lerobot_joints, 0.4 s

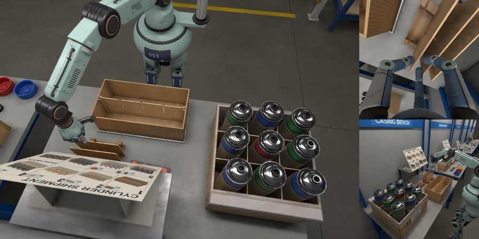R joints 19 67 46 1 63 -21, 651 -226 191, 1 0 -100, 100 2 1, 22, tips 0 -19 146, 16 9 147, -16 10 146. Torso joints 322. Base. Camera 962 260 1083, -47 -7 -88, -16 99 0
{"j1.pos": 19.0, "j2.pos": 66.7, "j3.pos": 45.9, "j4.pos": 1.4, "j5.pos": 63.4, "j6.pos": -20.5, "grip.pos": 16, "thumb_x.pos": 0.0, "thumb_y.pos": -19.4, "thumb_z.pos": 146.4, "index_x.pos": 16.3, "index_y.pos": 9.2, "index_z.pos": 146.6, "middle_x.pos": -16.3, "middle_y.pos": 9.8, "middle_z.pos": 146.5, "t1.pos": 322.4, "forward.pos": 0.0, "left.pos": 0.0, "turn_left.pos": 0.0}

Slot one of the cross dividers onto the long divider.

{"j1.pos": 18.9, "j2.pos": 68.4, "j3.pos": 47.9, "j4.pos": 2.4, "j5.pos": 58.1, "j6.pos": -21.0, "grip.pos": 16, "thumb_x.pos": 0.0, "thumb_y.pos": -19.9, "thumb_z.pos": 146.3, "index_x.pos": 15.9, "index_y.pos": 9.3, "index_z.pos": 146.6, "middle_x.pos": -15.7, "middle_y.pos": 10.2, "middle_z.pos": 146.6, "t1.pos": 322.3, "forward.pos": 0.1, "left.pos": 0.2, "turn_left.pos": 0.0}
